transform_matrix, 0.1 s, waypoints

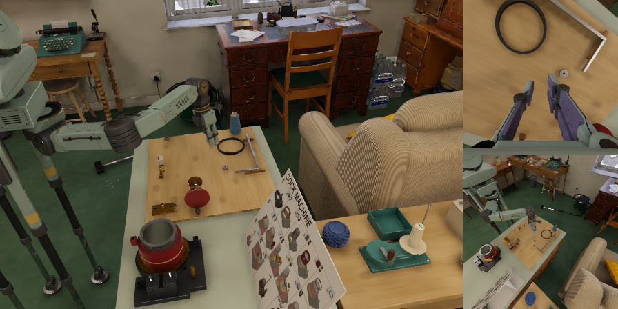R 802 50 123, 14 -3 -99, 46 -88 9, 25. Base. Camera 720 -1187 942, 11 80 -59, 98 -17 -5
matrix: 0.876 0.463 0.136 0.802 0.471 -0.882 -0.031 0.050 0.106 0.091 -0.990 0.123; gripper: 0.025
base: 0.000 0.000 0.000

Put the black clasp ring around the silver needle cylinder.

matrix: 0.747 0.661 0.075 0.819 0.663 -0.748 -0.013 0.109 0.047 0.059 -0.997 0.116
